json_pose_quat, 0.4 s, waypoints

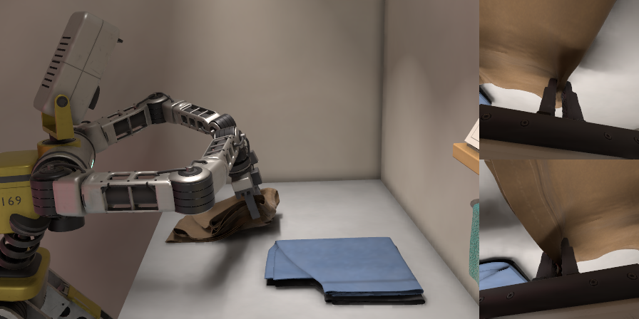R 511 -46 844, 30 7 -95, 19 97 14, 9. L 547 99 850, 40 -19 -90, 26 96 -8, 11. Base. Camera 237 -1463 1350, 16 96 -24, 98 -18 -4
{"right": {"position": [0.511, -0.046, 0.844], "rotation": [0.147, 0.105, 0.982, 0.054], "gripper": 0.009}, "left": {"position": [0.547, 0.099, 0.850], "rotation": [0.216, 0.121, 0.966, -0.070], "gripper": 0.011}, "base": [0.000, 0.000, 0.000]}

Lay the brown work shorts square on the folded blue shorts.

{"right": {"position": [0.513, -0.046, 0.858], "rotation": [0.147, 0.107, 0.982, 0.047], "gripper": 0.004}, "left": {"position": [0.547, 0.101, 0.862], "rotation": [0.226, 0.123, 0.964, -0.069], "gripper": 0.005}}
